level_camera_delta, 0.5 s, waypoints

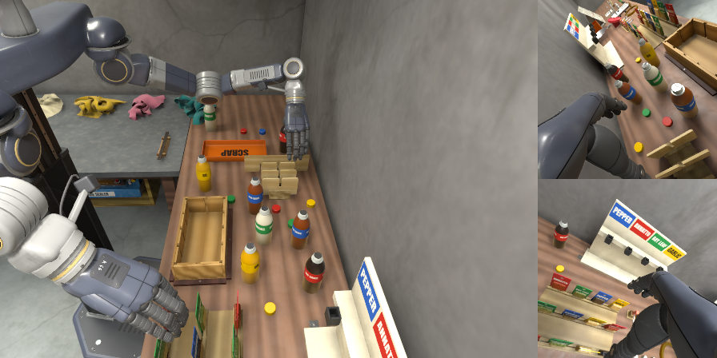R -173 484 240, 0 100 0, 99 0 -14, 96, tips 15 -12 123, 21 106 124, 4 106 125, -13 107 122, -28 104 102. L 90 608 860, 0 100 0, -7 0 100, 96, tips 15 12 123, 21 -106 124, 4 -106 125, -13 -107 122, -28 -104 102. Base. Camera 834, 2 66 75, 100 -4 0

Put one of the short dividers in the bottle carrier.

R500500500 L499569499500500500468t500479501i500521501m500521500r500521500l501514506 B500500500
